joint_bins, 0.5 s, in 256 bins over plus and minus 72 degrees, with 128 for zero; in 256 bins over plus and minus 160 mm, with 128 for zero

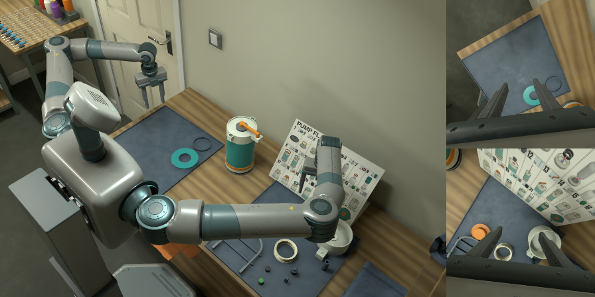R joints 93 51 -102 83 93 -81 3, 670 -403 197, 0 0 -100, 48 -88 0, 93. L joints 103 64 -104 112 94 -86 119, 540 386 257, 0 0 -100, 95 -31 0, 64. Torso joints 784. Base. Camera -221 -744 1393, 50 46 -73, 69 -72 1

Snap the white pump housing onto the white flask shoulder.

121 136 124 111 130 138 138 186 129 128 128 128 129 127 128 127 125 128 128 128
